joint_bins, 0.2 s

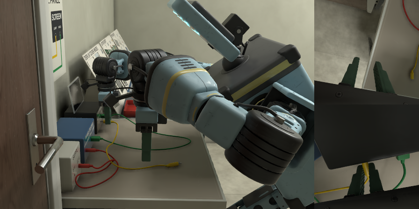R joints 132 33 -89 88 -84 96 -125, 575 -175 844, -3 -1 -100, 0 -100 1, 11. L joints 153 67 -91 120 111 -105 55, 422 321 945, 0 0 -100, -1 -100 0, 31. Torso joints 258. Base. Camera 414 1058 1289, -2 -96 -29, -100 1 2

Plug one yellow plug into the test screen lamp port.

128 126 128 123 127 128 125 0 128 128 128 128 128 128 128 71 128 128 128 128
